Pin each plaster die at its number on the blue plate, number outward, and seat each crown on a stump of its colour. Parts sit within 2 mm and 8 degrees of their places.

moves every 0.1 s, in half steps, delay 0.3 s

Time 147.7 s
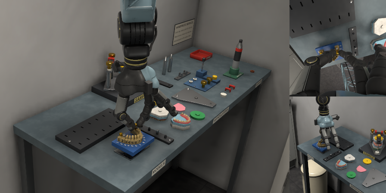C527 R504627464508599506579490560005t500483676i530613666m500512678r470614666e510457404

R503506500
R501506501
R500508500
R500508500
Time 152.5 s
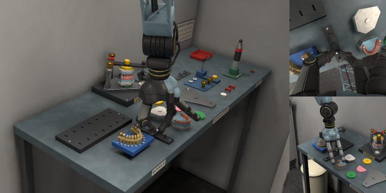C527 R522638477510599506584489553007t500480676i530625657m500510679r470623659e508466420

R500474500i500494505r500499501e501478496
R497448500499498501500i500494505m500497499e504456487
R494428497499496501500i500495504r500501499e506436481
R470432483500494500500t500502499i500496503e509438467
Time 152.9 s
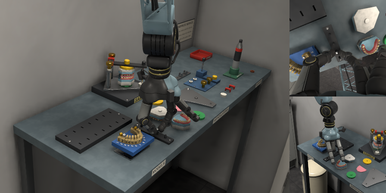C527 R522635477509599506584489553005t500482676i530619662m500510678r470617664e508464420

R439452465500490500500e508458453
R418480453500490500500r500498501e507490440
R415500453500492500500e505514436
R442522468r500496502
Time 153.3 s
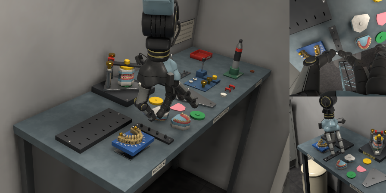C527 R515622473508599506582490557005t500482676i530614666m500510678r470618663e510452413

R474534487
R496528499
R499510501
hold
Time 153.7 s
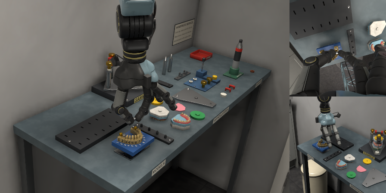C527 R503625466509599506580489560005t500482676i530613666m500510678r470614665e510457404

hold
hold
R501502501
R501504501
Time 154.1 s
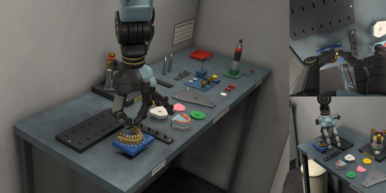C527 R503627466508599506580490560005t500482676i530613666m500510678r470613665e510458405

R501506501
R501508501
R503508500
R501506499
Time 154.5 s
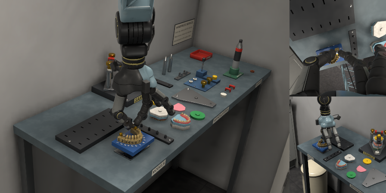C527 R503627466508599506580490560005t500482676i530613666m500510678r470613665e510458406

R500504500
hold
hold
hold
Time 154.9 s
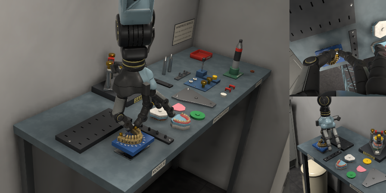C527 R503629466508599506580490560005t500482676i530613666m500510678r470613665e510460406

Rt500501500m500498500r500500501
Rt500501500m500499500r500500501
Rt500499500m500501500r500499500
Rr500499500
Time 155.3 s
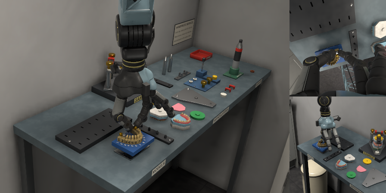C527 R503629467508599506580490560006t500482676i530613666m500510678r470614665e510460406

Rt500498500m500501500
Rm500501500
Rt500495500m500505500
Rt500494500i500505496m500510500r500506496
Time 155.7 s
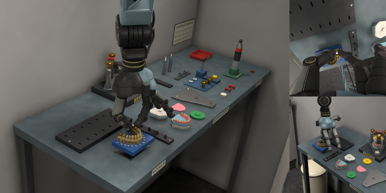C527 R503629467508599506580490560008t500481676i530613666m500512678r470613666e510460406

Rt500495500i500508494r500508494
Rt500498500i500509493r500508494
Ri500507494r500507495
Rt500501500
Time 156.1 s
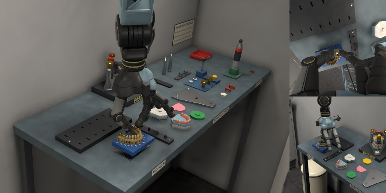C527 R503629467508599506580490560020t500475676i530617663m500519678r470617663e510460406

R501488499r500503498
R501468496
R509452481i500501499e509454476
R521454454e513452463
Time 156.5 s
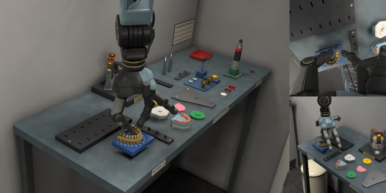C527 R503628466508599506580490560023t500475676i530624658m500522678r470624657e510459406

R532462431e517450453
R536468421e520454447
R536474427499500499500e518460454
R531480438e516470463
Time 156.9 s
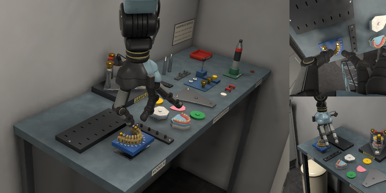C527 R507619458508600506580490560023t500476676i530624657m500522678r470624657e512448400

R520488458
R509494481
hold
hold
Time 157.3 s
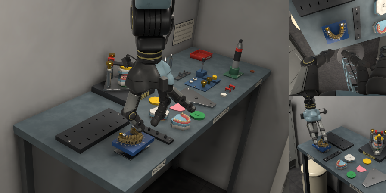C527 R513615445508600506580490560023t500476676i530624657m500522678r470624657e516442392

hold
hold
hold
hold
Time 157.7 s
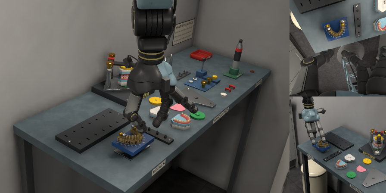C527 R513615444508600506580490560023t500476676i530624657m500522678r470624657e516441392

hold
hold
hold
hold
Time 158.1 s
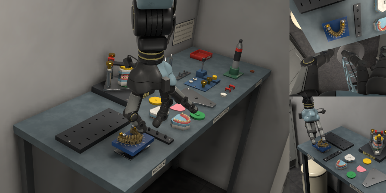C527 R513615444508600506580490560023t500476676i530624657m500522678r470624657e516441392

hold
hold
hold
hold
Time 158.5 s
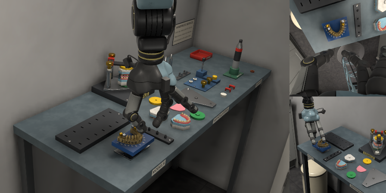C527 R513615444508600505580490560023t500476676i530624657m500522678r470624657e516441392

done
